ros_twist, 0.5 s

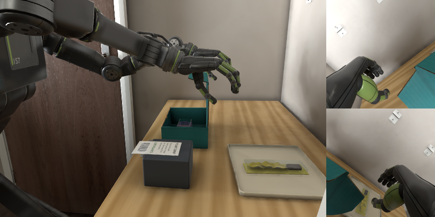R 691 -147 196, 50 -5 -86, 86 -6 51, 44, tips 15 18 125, 21 76 125, 4 76 125, -13 77 122, -27 79 109. L 760 222 193, 48 -14 -86, -83 24 -51, 42, tips 15 -19 124, 21 -75 125, 4 -76 126, -13 -77 122, -28 -79 109. Base. Camera 551 -797 347, -3 96 -28, 100 2 -3

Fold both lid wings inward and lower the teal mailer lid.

right_twist: {linear: {x: 0.026, y: 0.026, z: -0.018}, angular: {x: 0.02, y: 0.00, z: 0.07}}
right_gripper: {position: 0.044}
right_thumb: {thumb_x: 0.000, thumb_y: 0.000, thumb_z: 0.000}
right_index: {index_x: 0.000, index_y: 0.000, index_z: 0.000}
right_middle: {middle_x: 0.000, middle_y: 0.000, middle_z: 0.000}
right_ring: {ring_x: 0.000, ring_y: 0.000, ring_z: 0.000}
right_little: {little_x: 0.000, little_y: 0.000, little_z: 0.000}
left_twist: {linear: {x: -0.019, y: -0.013, z: -0.013}, angular: {x: 0.00, y: -0.01, z: 0.09}}
left_gripper: {position: 0.044}
left_thumb: {thumb_x: 0.000, thumb_y: 0.000, thumb_z: 0.000}
left_index: {index_x: 0.000, index_y: 0.000, index_z: 0.000}
left_middle: {middle_x: 0.000, middle_y: 0.000, middle_z: 0.000}
left_ring: {ring_x: 0.000, ring_y: 0.000, ring_z: 0.000}
left_little: {little_x: 0.000, little_y: 0.000, little_z: 0.000}
cmd_vel: {linear: {x: 0.000, y: 0.000}, angular: {z: 0.000}}
